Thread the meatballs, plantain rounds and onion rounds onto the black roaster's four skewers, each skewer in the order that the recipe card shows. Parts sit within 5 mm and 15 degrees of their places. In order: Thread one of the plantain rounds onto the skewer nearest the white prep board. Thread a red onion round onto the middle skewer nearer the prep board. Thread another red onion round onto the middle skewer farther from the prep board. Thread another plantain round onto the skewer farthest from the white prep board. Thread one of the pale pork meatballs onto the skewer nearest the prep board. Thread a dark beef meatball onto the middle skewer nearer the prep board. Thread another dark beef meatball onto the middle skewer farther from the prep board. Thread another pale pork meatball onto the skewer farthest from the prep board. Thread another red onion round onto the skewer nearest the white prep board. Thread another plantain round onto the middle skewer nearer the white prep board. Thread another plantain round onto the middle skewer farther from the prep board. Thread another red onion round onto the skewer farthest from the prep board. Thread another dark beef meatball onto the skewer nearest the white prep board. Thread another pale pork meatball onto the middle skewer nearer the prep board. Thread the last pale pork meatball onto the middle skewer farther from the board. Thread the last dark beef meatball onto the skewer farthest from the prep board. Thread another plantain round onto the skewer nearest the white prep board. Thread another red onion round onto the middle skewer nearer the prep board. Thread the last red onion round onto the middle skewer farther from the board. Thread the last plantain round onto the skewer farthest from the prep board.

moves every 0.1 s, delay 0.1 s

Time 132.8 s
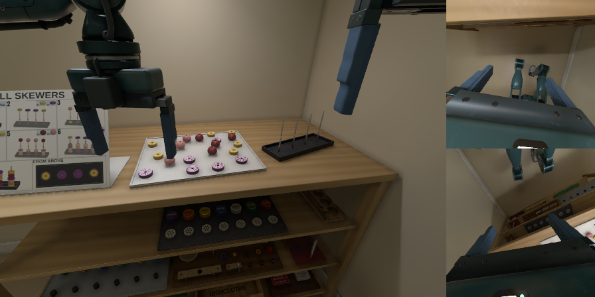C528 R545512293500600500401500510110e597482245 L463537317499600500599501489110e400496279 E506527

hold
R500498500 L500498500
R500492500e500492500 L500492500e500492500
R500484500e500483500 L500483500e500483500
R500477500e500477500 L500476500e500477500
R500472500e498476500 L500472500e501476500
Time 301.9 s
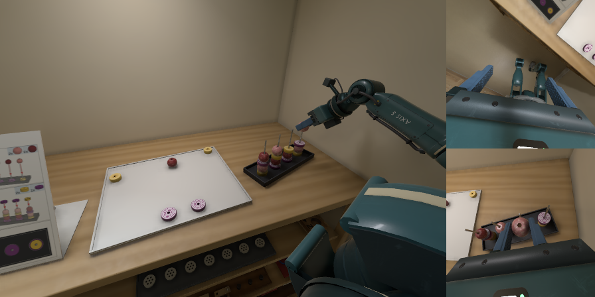C532 R572568401463571560585500553034e610550298 L408534262500600499576501565110e393493190 E459531

R491501513
R487501518
R487501519
R491502514
R496505507
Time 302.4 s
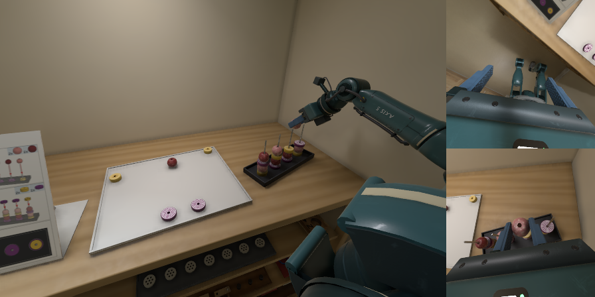C532 R566568408462571560585500553034e607548305 L408534262500600499576501565110e393493190 E459531

R499508501
R499510500e500505499
R500514500
R500519500
R500526499
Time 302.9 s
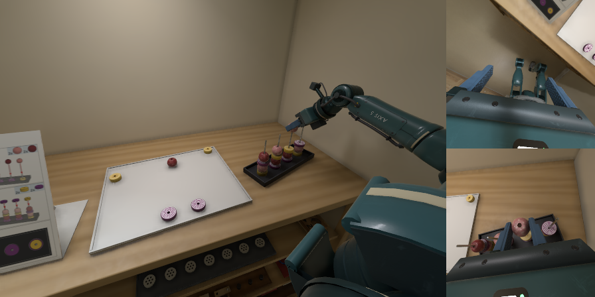C532 R566574409463571560585500553034e607548306 L408534262500600499576501565110e394493190 E459531

R500531499
R501530500
R501526500
R500518499
R500512499
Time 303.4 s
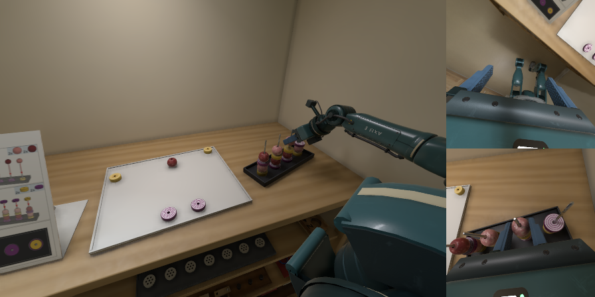C532 R566588409463571560585500553034e607548304 L408534262500600499576501565110e393493190 E459531

R500507500
R500504501500500500513
hold
hold
hold
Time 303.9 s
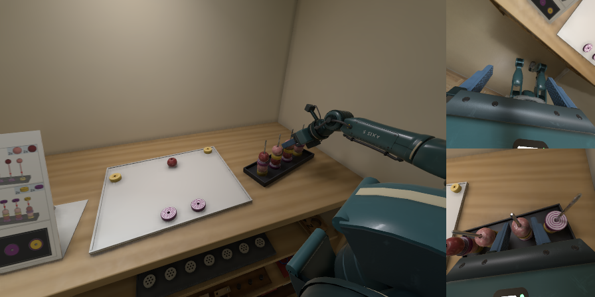C532 R566591410463571560585500553047e607548305 L408534262500600499576501565110e394493190 E459531

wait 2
R502495495
R503490488
R500485476e510506479
R493482465500500500505e512506473
R481485458500499501500e512505470
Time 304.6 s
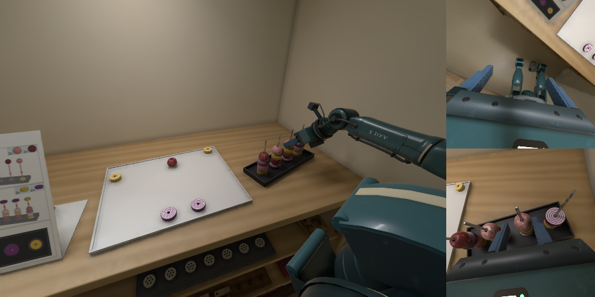C532 R566587404463571560585500553047e610549300 L408534262500600499576501565110e393493190 E459531

R471491456e509502475
R462495459500498500500e506501482
R458498463500497500500e502499492
R454499468499496501500e501498499
R451501472499496501500e497496510
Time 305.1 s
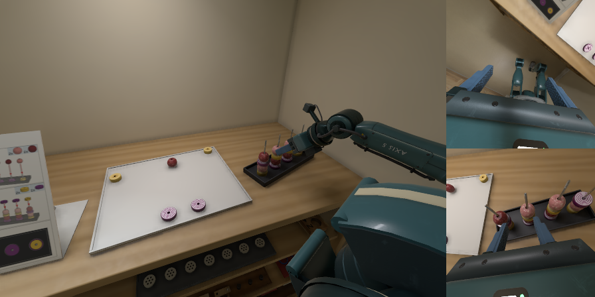C532 R551583384462570560584499555052e614550289 L408534262500600499576501565110e394493190 E459531

R448502480500495500500e493497521
R445504487500495500500
R445504496500495500500
R446507502499495500500
R446507509499495500500
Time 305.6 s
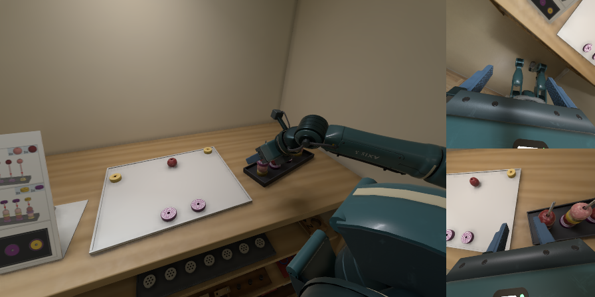C532 R524584375457570557579500561052e609548301 L408534262500600499576501565110e393493190 E459531

R447507513500495500500
R447507515500495500500
R448507516500495500500
R449507518501496500500
R449507519501497500500
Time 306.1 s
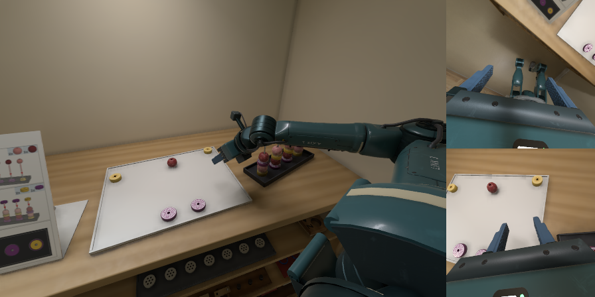C532 R496588382452571552574500567052e592543325 L408534262500600499576501565110e393493190 E459531

R449506520500497500500e453495529
R450507520500497500500e453494525
R450506520
R450506520501499500500
R452507520
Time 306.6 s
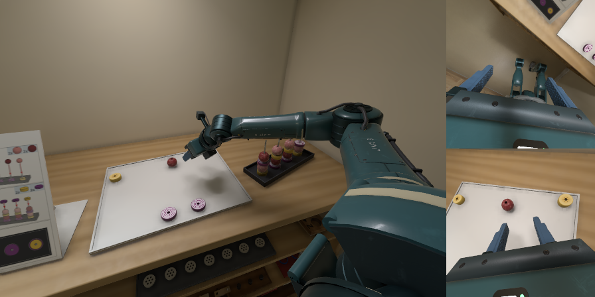C532 R470592392450571549570500571052e567541340 L408534262500600499576501565110e394493190 E459531

R457507519
R468506515
R481504510
R492502506
hold
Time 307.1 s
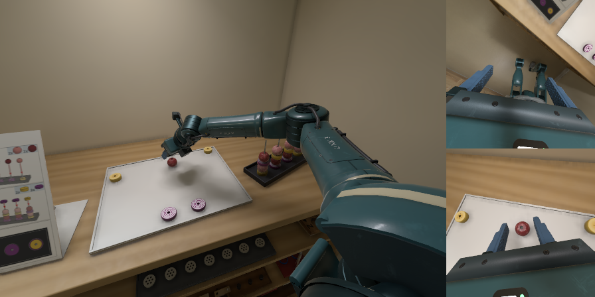C532 R450595400450571549570500572052e546543344 L408534262500600499576501565110e394493190 E459531

hold
hold
hold
R500504500
R500510499
R499518499
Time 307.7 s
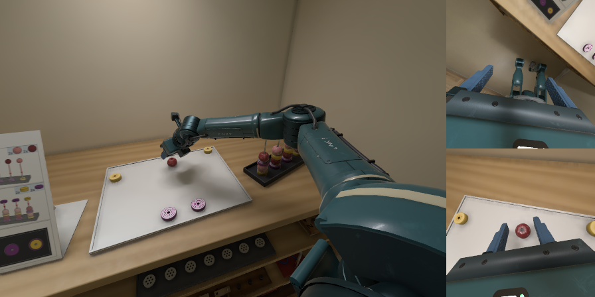C532 R450596401450571549570500571052e545543345 L408534262500600499576501565110e394493190 E459531

R499523499e496505500
R500521500
R501514501
R501507500
R500503500
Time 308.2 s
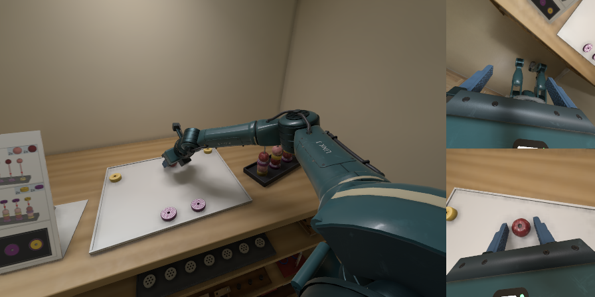C532 R450606400450571549570500571052e544546345 L408534262500600499576501565110e393493190 E459531

R500501500500499500500
R500501500500499500495
hold
hold
R500500500500500500495
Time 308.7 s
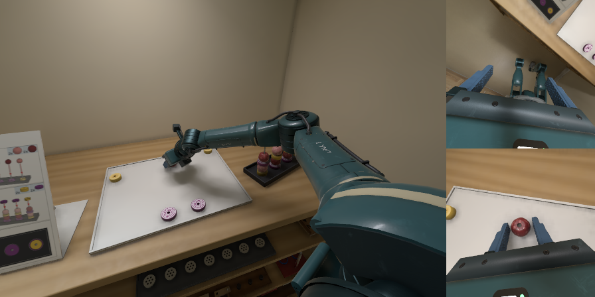C532 R450606400449571549569500572047e544547345 L408534262500600499576501565110e393493190 E459531

hold
R500500500500500500495
hold
R500500500500500500495
hold
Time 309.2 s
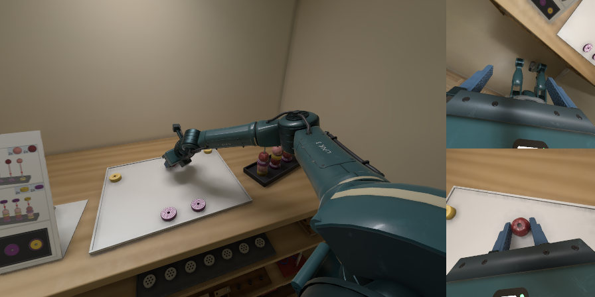C532 R450606400449571549569500572036e544547345 L408534262500600499576501565110e393493190 E459531

hold
R500500500500500500495
hold
R500500500500500500505
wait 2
R501493500
R505485500
R517475501
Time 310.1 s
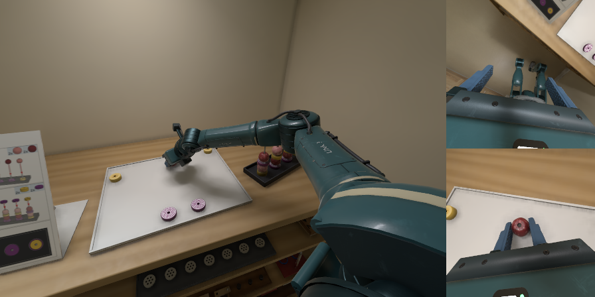C532 R450604400449571549569500572034e544546345 L408534262500600499576501565110e394493190 E459531

R531471502500501500500
R543472503
R549477503500501501500
R553480504500502500500
R553482504499503500500
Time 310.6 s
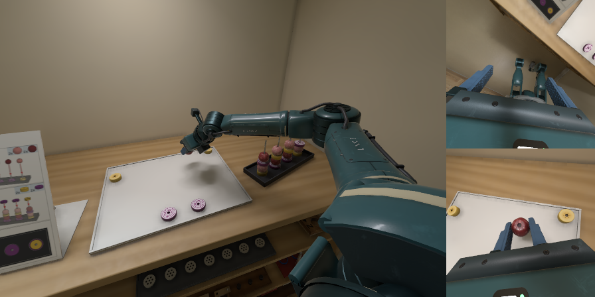C532 R469591401449570550570500571034e561542342 L408534262500600499576501565110e393493190 E459531

R553482504499504500500
R554483504500505500500
R554483504500505500500
R554484504500506500500
R554484504500506500500
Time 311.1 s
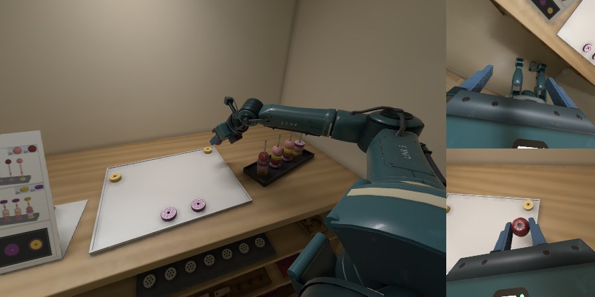C532 R497582403454570554576500565034e583541332 L408534262500600499576501565110e393493190 E459531

R554485504500506500500
R554485505500506500500
R555486505500506500500
R555485505500506500500
R555485505500506499500e517508478
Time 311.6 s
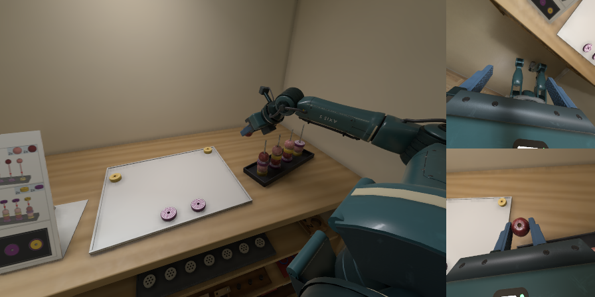C532 R526574405459570559582500557034e597544319 L408534262500600499576501565110e393493190 E459531

R555485505500505499500e514510480
R555486505500505500500
R555489504499505500500
R556492505499504500500
R557496506500503500500
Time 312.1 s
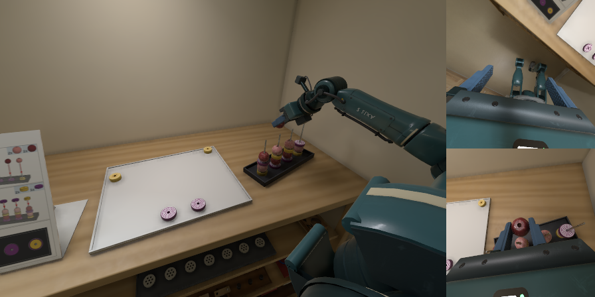C532 R555567407465571561587500549034e605547308 L408533262500600499576501565110e394493190 E459531

R557500506501503500500e506507489
R553503507e503507494
R548504509
R536504509
R522502508
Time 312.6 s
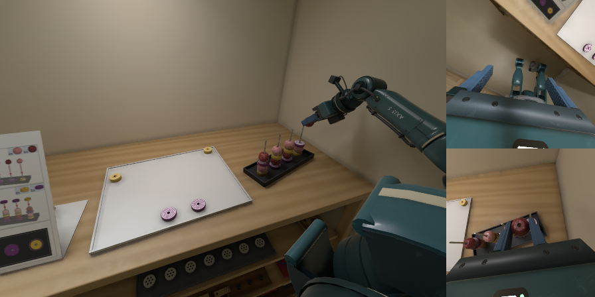C532 R582568410466570563588501547034e608550304 L408534262500600499576501565110e393493190 E459531

R510500505
hold
R500499501500500499500
hold
hold
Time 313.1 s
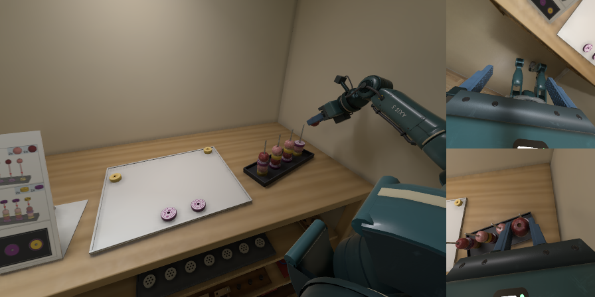C532 R586568412467570563588500547034e607550305 L408534262500600499576501565110e393493190 E459531

R496501506
R493501512
R490502518
R489502519
R491503515
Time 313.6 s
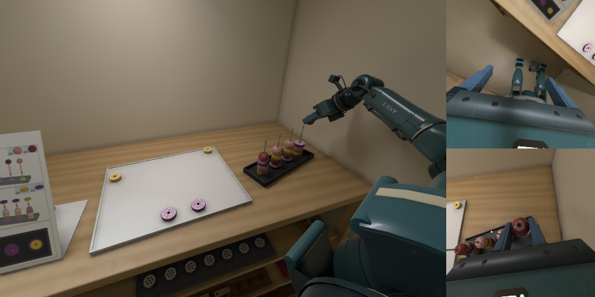C532 R583569417467571562588500547034e605548309 L408534262500600499576501565110e393493190 E459531

R496504508
R499507502
R500510500
R500515499
R500519500
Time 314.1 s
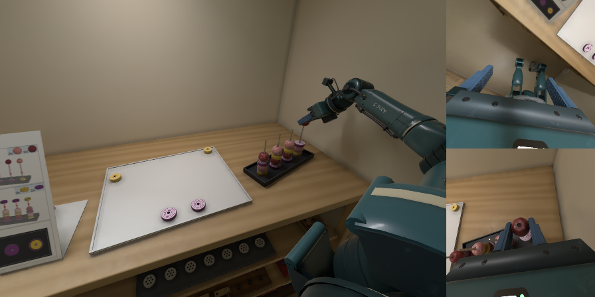C532 R581572420467571563588500547034e603546312 L408534262500600499576501565110e393493190 E459531

R500526500
R500531499
R501531499
R501526499e500504500
R500519500e499505502
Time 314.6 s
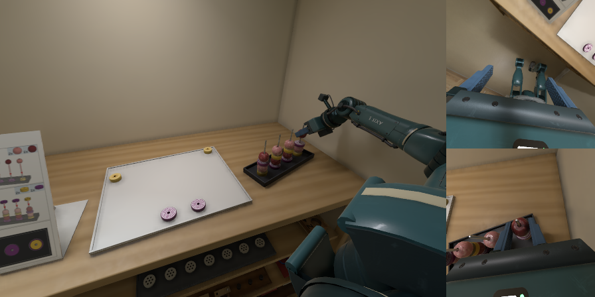C532 R581586420467570563588500547034e604547311 L408534262500600499576501565110e393493190 E459531

R499512500
R500507500
R500504500500500500513
hold
hold
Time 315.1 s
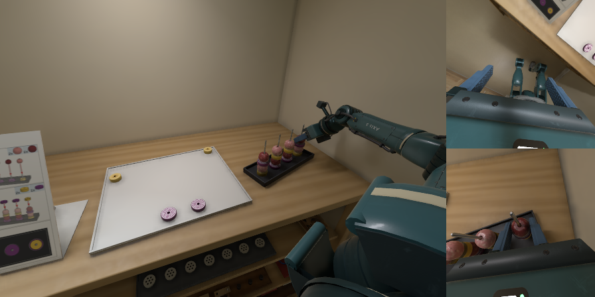C532 R581591420467570563588500547040e603548311 L408534262500600499576501565110e393493190 E459531

hold
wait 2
R502494496
R503486494
R502472497
R497460504499500500506
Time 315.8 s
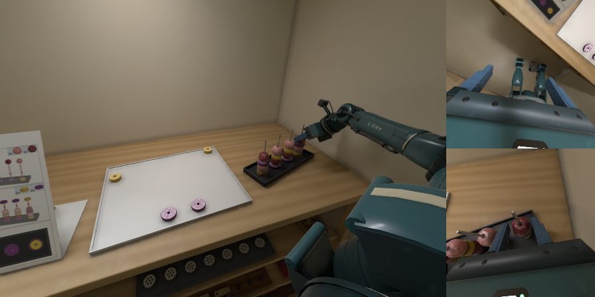C532 R582589419467570563588500547047e604548309 L408534262500600499576501565110e393493190 E459531

R489453514
R480454521500499500500
R471459522
R463464519500498500500
R454473512500496500500
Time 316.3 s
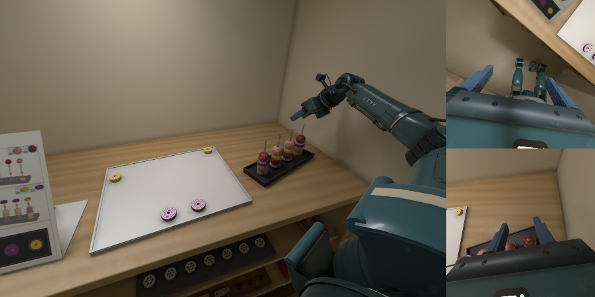C532 R574567426466571562588500548053e598544318 L408534262500600499576501565110e393493190 E459531

R448482506501495500500
R444494500501495500500
R445501498500495500500
R444508497500495500500
R445513497500495500500
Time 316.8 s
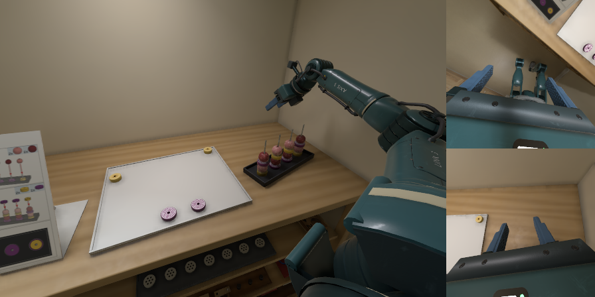C532 R548560429461571559584500555053e589540327 L408534262500600499576501565110e393493190 E459531

R446517497500495500500
R447519497500495500500e483497511
R448522496500495500500e483496510
R450524496500496500500
R452528496500497500500
